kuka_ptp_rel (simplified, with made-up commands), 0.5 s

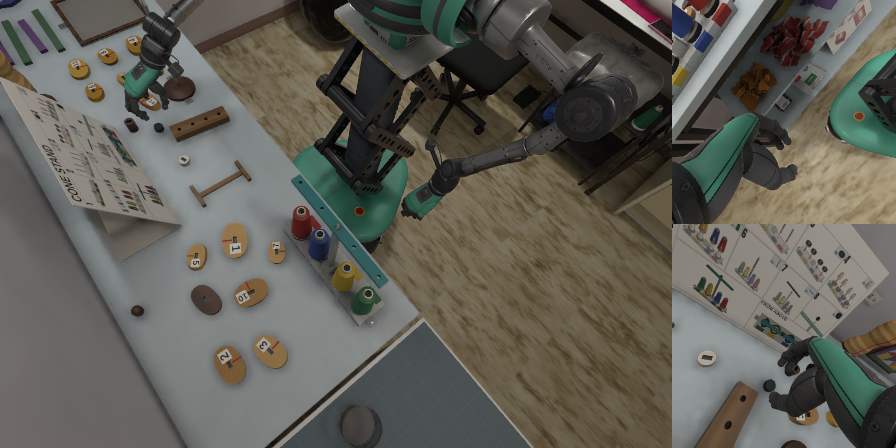R joints 38 39 -42 84 30 -62 37, 585 -257 863, -2 1 -100, 100 -9 -2, 41, tips 15 19 124, 24 75 126, 7 75 125, -10 40 66, -21 39 60. L joints -36 93 -41 120 164 23 -87, 118 364 716, -33 8 -94, -91 24 33, 30, tips 15 -24 124, 24 -69 125, 7 -69 126, -10 -40 66, -22 -39 59. Torso joints 329. Base. Camera 683 559 1698, -31 -28 -91, -78 62 7

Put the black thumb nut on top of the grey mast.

R: PTP_REL {A1 -0.16, A2 -2.10, A3 -0.22, A4 -8.41, A5 -0.64, A6 6.29, A7 -2.27}
L: GRIP(30.8)
